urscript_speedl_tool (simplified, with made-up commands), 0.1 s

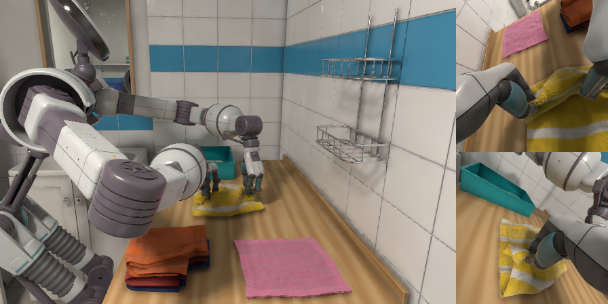R -68 473 1143, 11 96 24, 38 -27 89, 0, tips 22 42 154, 29 62 155, 5 62 153. L 83 472 1170, -11 96 25, -39 -27 88, 2, tips 18 -40 154, 26 -61 154, 7 -63 154. Base. Camera 543, 0 26 96, 100 -1 0

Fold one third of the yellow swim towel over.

right: speedl(in_tool([-0.025, -0.053, 0.029, 0.13, 0.01, 0.00]), a=5)
right: rq_move(255)
right: set_thumb([0.000, 0.000, 0.000])
right: set_index([0.000, 0.000, 0.000])
right: set_middle([0.000, 0.000, 0.000])
left: speedl(in_tool([0.015, -0.053, 0.031, 0.12, -0.02, 0.01]), a=5)
left: rq_move(255)
left: set_thumb([0.000, 0.000, 0.000])
left: set_index([0.000, 0.000, 0.000])
left: set_middle([0.000, 0.000, 0.000])
set_base([0.000, 0.000, 0.00])
